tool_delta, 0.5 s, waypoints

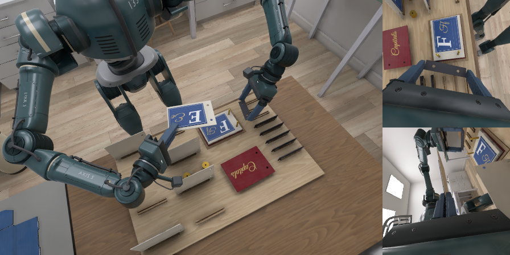R -89 508 292, 45 10 89, 3 99 -13, 3. L 151 616 430, -41 87 -25, -11 23 97, 99. Base. Camera 700, -7 86 50, 100 8 0

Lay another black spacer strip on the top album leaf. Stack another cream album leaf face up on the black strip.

R542500572511502511497 L513502517500531456495 B500500500
